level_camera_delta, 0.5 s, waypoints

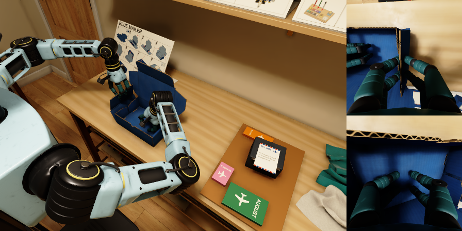R -102 722 632, -30 93 22, -75 -38 55, 19, tips 19 -16 129, 19 20 131, -19 20 131, -19 -15 130. L -232 620 733, 8 99 -7, -79 11 60, 0, tips 18 6 130, 19 -8 132, -19 -8 131, -19 6 131. Base. Camera 743, 1 72 69, 100 -2 0

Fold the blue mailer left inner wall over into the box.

R500505500500500500504t500496502i500500500m500500500r500496502 L554504460531501540500t500492497i500515492m500512494r500488494 B500500500
